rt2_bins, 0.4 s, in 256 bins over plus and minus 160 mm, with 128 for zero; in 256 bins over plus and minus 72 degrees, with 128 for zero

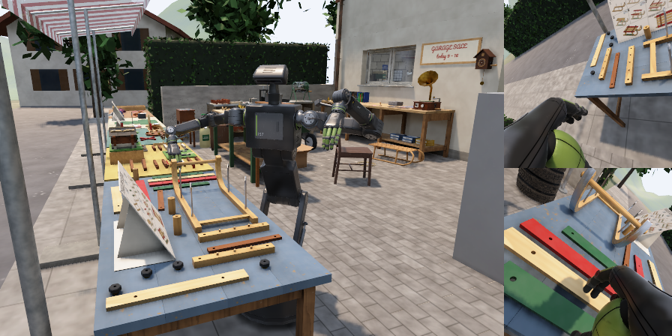R 142 -579 68, 2 3 -100, 70 71 3, 57, tips 15 11 124, 24 83 125, 6 83 125, -10 40 66, -21 39 60. L 381 383 312, 0 0 -100, -100 9 0, 96, tips 15 12 123, 21 -106 124, 4 -106 125, -13 -107 122, -28 -104 102. Base. Camera 1860 657 592, -89 -38 -25, -39 92 0

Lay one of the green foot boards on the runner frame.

0 128 128 124 127 129 128 104 128 128 128 128 128 128 128 128 128 128 128 128 128 128 128 128 128 128 128 128 128 0 128 128 128 128 128 128 128 128 128 128 128 128 128 128 128 128 128 128
